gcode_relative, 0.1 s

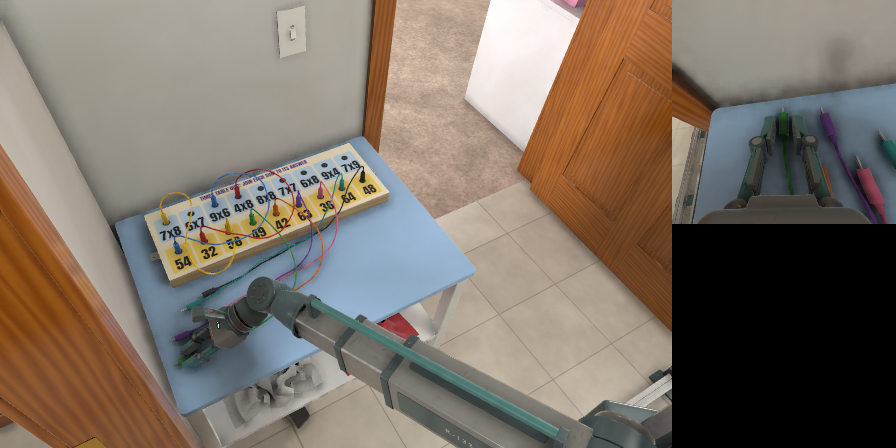R 751 -164 19, 68 45 -57, 55 -83 0, 22. Base. Camera 378 222 1030, 11 -62 -78, -98 -20 2

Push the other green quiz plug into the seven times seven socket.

G91 G1 X0.0 Y0.0 Z0.0 A0.0 B0.0 C0.0 S0.0
